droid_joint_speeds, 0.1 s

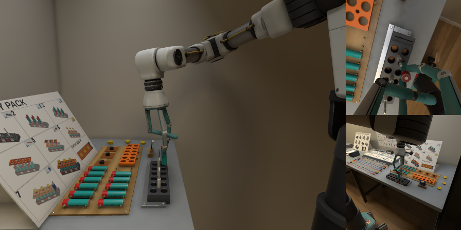R joints 60 69 -82 125 77 -83 -112, 389 -304 101, -16 3 -99, -97 20 16, 42, tips 0 53 154, 13 5 202, -14 7 202. Torso joints 518. Base. Camera 405 304 351, -8 -98 -21, -100 7 5

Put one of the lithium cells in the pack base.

[0.00, 0.00, 0.00, 0.00, 0.00, 0.00, 0.00, 0.84, 0.000, 0.000, 0.000, 0.000, 0.000, 0.000, 0.000, 0.000, 0.000, 0.000, 0.000, 0.000, 0.00]
